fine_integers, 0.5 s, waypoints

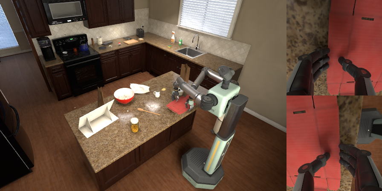R 402 -6 935, 10 0 -100, -100 -2 -10, 22, tips 0 -20 145, 23 20 147, 0 20 147, -23 20 147. L 620 -8 936, -9 0 -100, -100 -1 9, 21, tips 0 19 145, 23 -20 147, 0 -19 147, -23 -19 147. Base. Camera -490 1450 2303, 63 -51 -59, -63 -78 0
40206,-605,93492,-21905,21523,-1064,2229,0,-1953,14513,2303,2001,14657,0,2045,14703,-2303,1960,14666,61984,-817,93595,21832,-21690,-998,2126,0,1950,14463,2303,-1983,14717,0,-1946,14688,-2303,-1945,14704,0,0,0

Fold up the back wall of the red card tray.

41204,-632,93331,-21831,21521,-1144,893,0,-1965,14513,2303,1655,14703,0,1626,14625,-2303,1714,14641,61110,-903,93388,21771,-21660,-1091,939,0,1941,14491,2303,-1482,14587,0,-1484,14573,-2303,-1482,14585,0,-5,0
